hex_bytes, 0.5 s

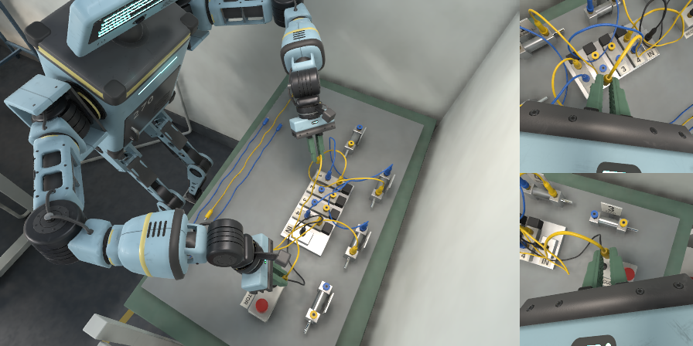R 38 769 183, 54 84 -11, -4 -11 -99, 11. L 153 774 522, 21 80 -56, -95 4 -30, 11. Base. Camera 939, -1 86 52, 100 1 0

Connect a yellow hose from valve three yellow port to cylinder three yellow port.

7F3985AD180E9E59F2FFF8F790DB427EE91173FFF0800800800
